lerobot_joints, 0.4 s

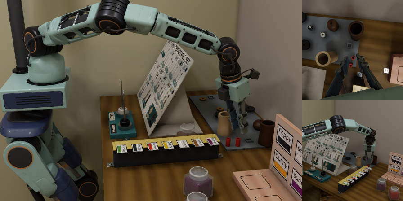R joints 49 68 49 62 -40 54 -31, 676 -260 86, 26 10 -96, 40 -92 1, 30. Torso joints 374. Base. Camera 235 -1287 599, 13 92 -36, 99 -14 -1
{"j1.pos": 49.3, "j2.pos": 67.9, "j3.pos": 48.5, "j4.pos": 62.4, "j5.pos": -39.9, "j6.pos": 54.1, "j7.pos": -31.2, "grip.pos": 22, "t1.pos": 374.3, "forward.pos": 0.0, "left.pos": 0.0, "turn_left.pos": 0.0}

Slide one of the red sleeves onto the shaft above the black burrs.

{"j1.pos": 49.0, "j2.pos": 68.5, "j3.pos": 47.6, "j4.pos": 62.9, "j5.pos": -40.2, "j6.pos": 52.6, "j7.pos": -30.4, "grip.pos": 22, "t1.pos": 374.3, "forward.pos": 0.0, "left.pos": 0.1, "turn_left.pos": 0.0}
